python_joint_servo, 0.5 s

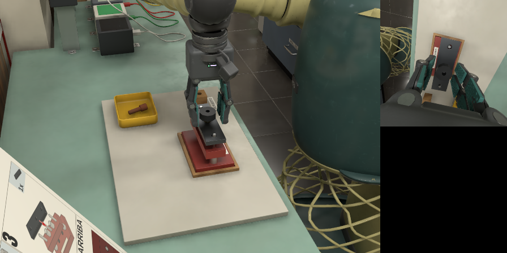R joints 101 -3 107 104 -75 -103 -168, 446 292 116, 0 0 -100, 99 15 -1, 46. Torso joints 424. Camera 491 1051 623, -1 -81 -58, -100 1 0
arm.servo_j([1.767, -0.058, 1.865, 1.808, -1.303, -1.793, -2.940])
arm.gripper.move(0.046)
torso.move(0.424)

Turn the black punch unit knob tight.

arm.servo_j([1.766, -0.057, 1.866, 1.809, -1.304, -1.793, -3.004])
arm.gripper.move(0.006)
